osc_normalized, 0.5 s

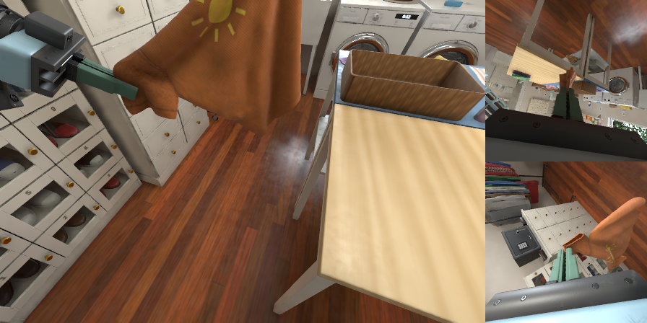R 604 -56 1306, 69 38 -62, -54 -31 -78, 3. L 523 187 1017, 18 -80 -58, 97 22 -1, 3. Base. Camera 232 1 1172, 67 1 -75, 2 -100 0

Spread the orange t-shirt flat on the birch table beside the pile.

[0.115, -0.074, -0.129, 0.000, 0.009, 0.036, 0.99, -0.073, -0.068, -0.045, 0.090, 0.082, 0.115, 0.97, 0.000, 0.000, 0.000]
